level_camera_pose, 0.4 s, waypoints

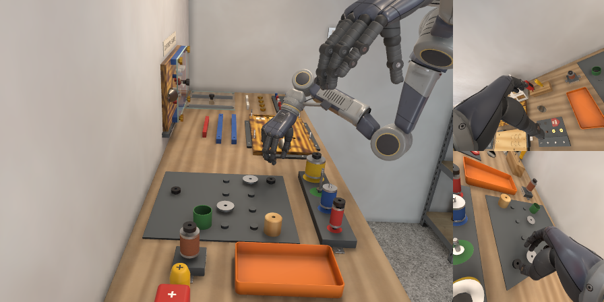R 172 477 1030, 0 100 0, -73 0 -69, 36, tips 15 22 124, 23 74 126, 6 72 125, -10 40 66, -22 39 59. L 193 115 526, 0 100 0, 97 0 24, 96, tips 15 12 123, 21 -106 124, 4 -106 125, -13 -107 122, -28 -104 102. Base. Camera 574, 1 41 91, 100 -4 0
R543619508500600500427500431036t500500500i500500500m500500500r500500500l500500500 L548529381500600500597500524096t500500500i500500500m500500500r500500500l500500500 B500500500

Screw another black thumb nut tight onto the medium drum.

R540621511500600500432500426038t500499501i500499500m500501500r500501500
